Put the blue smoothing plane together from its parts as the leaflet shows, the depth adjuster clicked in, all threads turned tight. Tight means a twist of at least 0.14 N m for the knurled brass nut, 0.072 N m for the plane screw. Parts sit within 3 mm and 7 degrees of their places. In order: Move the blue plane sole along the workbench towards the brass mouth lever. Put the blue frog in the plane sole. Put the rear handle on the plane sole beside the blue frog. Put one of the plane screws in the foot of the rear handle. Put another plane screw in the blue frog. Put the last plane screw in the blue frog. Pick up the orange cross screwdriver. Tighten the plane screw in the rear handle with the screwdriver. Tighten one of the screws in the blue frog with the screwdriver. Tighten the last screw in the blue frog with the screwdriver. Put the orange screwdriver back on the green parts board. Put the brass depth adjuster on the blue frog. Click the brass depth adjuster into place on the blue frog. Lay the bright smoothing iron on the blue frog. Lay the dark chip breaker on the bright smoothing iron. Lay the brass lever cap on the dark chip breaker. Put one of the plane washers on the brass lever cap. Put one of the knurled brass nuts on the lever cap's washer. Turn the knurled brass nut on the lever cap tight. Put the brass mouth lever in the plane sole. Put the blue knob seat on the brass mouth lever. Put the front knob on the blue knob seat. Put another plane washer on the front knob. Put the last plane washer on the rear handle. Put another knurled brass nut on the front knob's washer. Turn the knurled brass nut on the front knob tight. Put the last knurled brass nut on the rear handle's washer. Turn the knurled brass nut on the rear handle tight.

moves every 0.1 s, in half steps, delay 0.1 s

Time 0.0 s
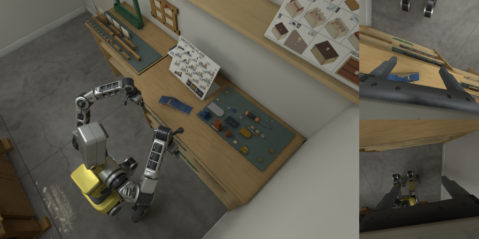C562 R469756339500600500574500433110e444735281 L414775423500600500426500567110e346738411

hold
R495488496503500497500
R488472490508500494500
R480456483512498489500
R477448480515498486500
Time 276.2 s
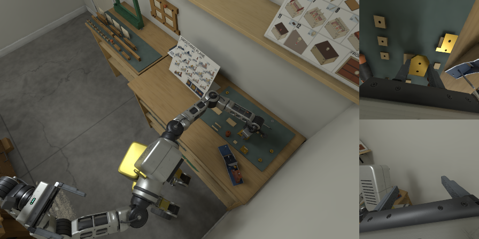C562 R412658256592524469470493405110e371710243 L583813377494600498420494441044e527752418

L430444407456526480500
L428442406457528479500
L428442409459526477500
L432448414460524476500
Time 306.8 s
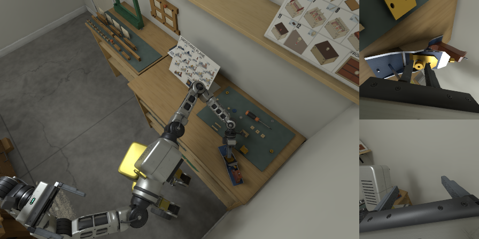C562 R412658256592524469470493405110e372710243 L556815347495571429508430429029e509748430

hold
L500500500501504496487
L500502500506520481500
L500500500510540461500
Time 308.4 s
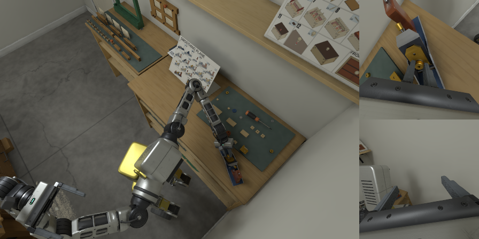C562 R412658256592524469470493405110e372710243 L556815347535578449427557537021e503744433

Re498500499 L500500500520564440500e482496506
L498500499514548454500
L498500499507528474500
L498500499504510493500
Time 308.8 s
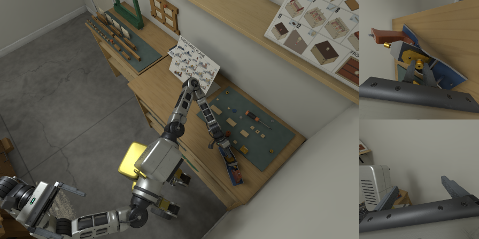C562 R412658256592524469470493405110e371710243 L557815347542570442469571564020e500743434

hold
hold
L497500500494480519510
L497500500489458540509
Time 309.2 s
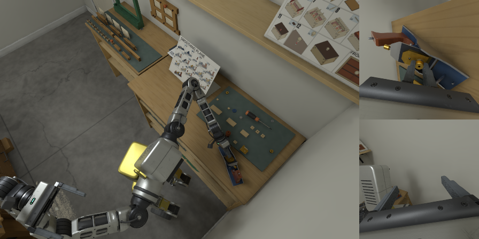C562 R412658256592524469470493405110e371710243 L557815347541572444462570561022e501744433

L498500499484442558500
L500500500482430566500
L500502500481426571500
L499502502480426572500
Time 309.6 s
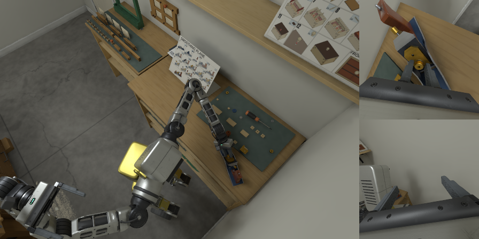C562 R412658256592524469470493405110e371710243 L556816347530582451413544521029e505746432

L500500500480426572500
L500498500481424571500
L498500499481424571500
L498500499481426571500
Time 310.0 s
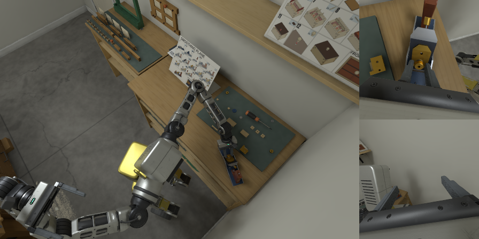C562 R412658256592524469470493405110e371710243 L556815347511586450407491464029e509747430

L497502500480426572500
L500500500478426571500
L500498500479426570500
L498498499482428569500
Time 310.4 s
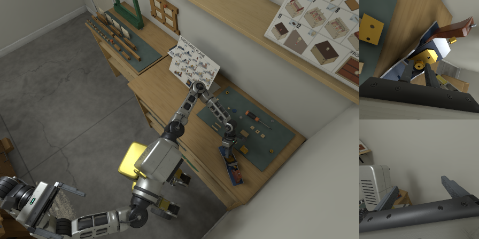C562 R412658256592524469470493405110e371710243 L556815347497579438458443429029e510748430

L500500500484438561500
L501500498486450546500
L500500500493472526500
hold
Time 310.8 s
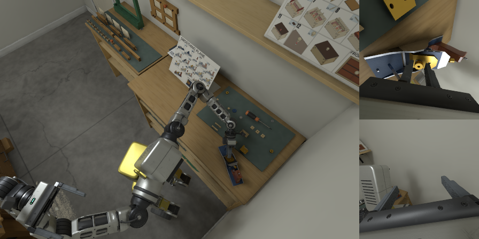C562 R412658256592524469470493405110e371710243 L556815347495571430507430429029e509748430

L500500500500500500500
hold
L500502500500504497488
L499502502506520481500
L500500500512540462500
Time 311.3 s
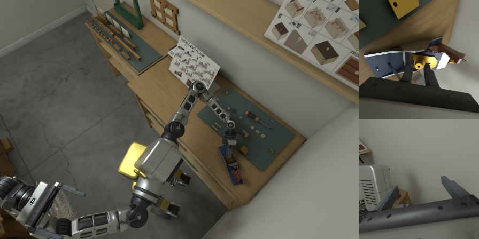C562 R412658256592524469470493405110e371710243 L556815347495571430504430429021e509748430

L500500500516558445500
L500500500518570434494
L500500500519574429500
L500500500519574429500
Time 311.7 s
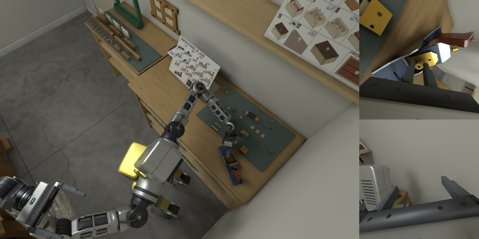C562 R412658256592524469470493405110e371710243 L556816347499581442444451433021e510748430

L500500500519574429500
L500500500519576429500
L500500500519576429500
L500500500519574429500
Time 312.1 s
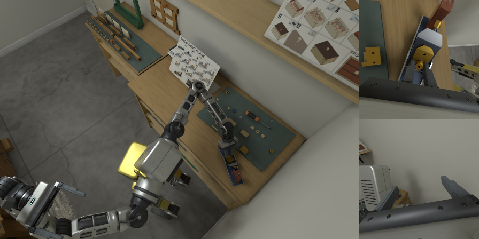C562 R412658256592524469470493405110e371710243 L556816347516586451403503474021e508747431

L500500500519574432500
L500500500521576430500
L500500500521576430500
Re499500502 L500500500521572433500e479496509
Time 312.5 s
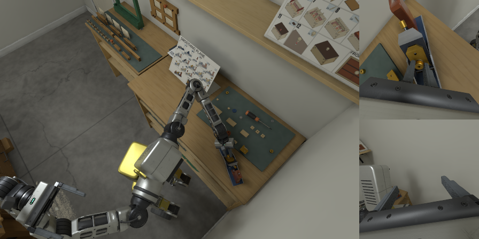C562 R412658256592524469470493405110e371710243 L557816347534580450421553531021e504744432

L500500500519562442500
L500500500514550454500
L500500500509528474500
L500500500505510491500
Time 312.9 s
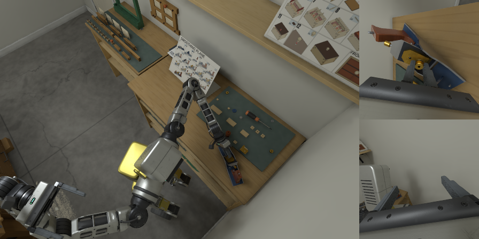C562 R412658256592524469470493405110e371710243 L557815347541571442467571563021e501743433

hold
hold
L500500500493480520510
L500500500489458540508
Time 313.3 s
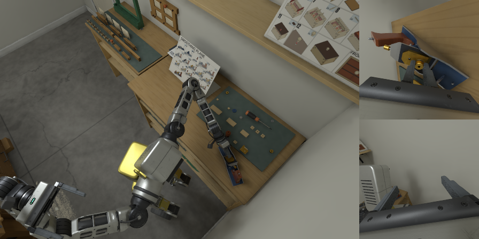C562 R412658256592524469470493405110e371710243 L557815347541571443467570563021e501744433

L500502500486440556500
L499502502482430566500
L499502502478426571500
L500500500478424571500
